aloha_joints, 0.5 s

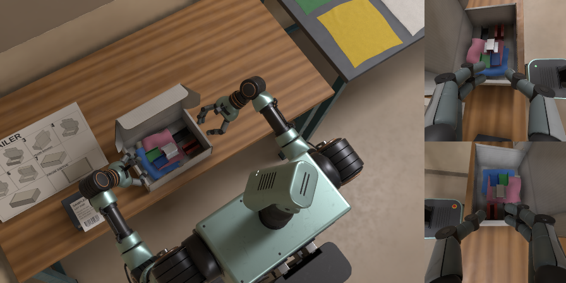R joints 7 12 98 54 -92 4, 480 -143 972, 13 67 -73, 98 1 18, 30, tips 0 -24 145, 12 23 147, -12 23 147. L joints 6 10 99 52 -93 5, 479 132 971, 13 -67 -73, -99 0 -17, 30, tips 0 24 146, 12 -23 146, -12 -23 147. Torso joints 851. Base. Camera -25 294 2476, 27 -26 -93, -57 -82 6
[0.110, 0.170, 1.726, 0.904, -1.618, 0.081, 0.24, 0.000, 0.024, 0.146, 0.012, -0.023, 0.146, -0.012, -0.023, 0.147, 0.115, 0.204, 1.716, 0.941, -1.614, 0.066, 0.24, 0.000, -0.024, 0.145, 0.012, 0.023, 0.147, -0.012, 0.023, 0.147, 0.851, 0.000, 0.000, 0.000]

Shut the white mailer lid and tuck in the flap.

[0.104, 0.293, 1.760, 1.024, -1.610, 0.123, 0.38, 0.000, 0.033, 0.146, 0.012, -0.031, 0.146, -0.012, -0.031, 0.147, 0.113, 0.325, 1.740, 1.059, -1.607, 0.098, 0.38, 0.000, -0.033, 0.145, 0.012, 0.031, 0.147, -0.012, 0.032, 0.147, 0.851, 0.000, 0.000, 0.000]
